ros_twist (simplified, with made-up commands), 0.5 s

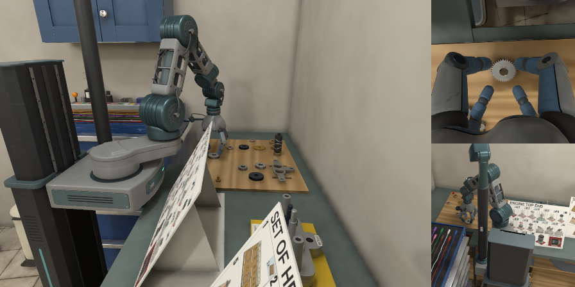R 325 369 855, 0 -1 -100, 71 70 0, 60, tips 0 -39 157, 39 0 157, 0 39 157, -39 0 157. Base. Camera 447 -700 1292, -10 93 -36, 99 11 0

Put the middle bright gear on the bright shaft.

twist: {linear: {x: 0.000, y: 0.001, z: -0.023}, angular: {x: 0.00, y: 0.00, z: 0.00}}
gripper: {position: 0.060}
thumb: {thumb_x: 0.000, thumb_y: 0.000, thumb_z: 0.000}
index: {index_x: 0.000, index_y: 0.000, index_z: 0.000}
middle: {middle_x: 0.000, middle_y: 0.000, middle_z: 0.000}
ring: {ring_x: 0.000, ring_y: 0.000, ring_z: 0.000}
cmd_vel: {linear: {x: 0.000, y: 0.000}, angular: {z: 0.000}}
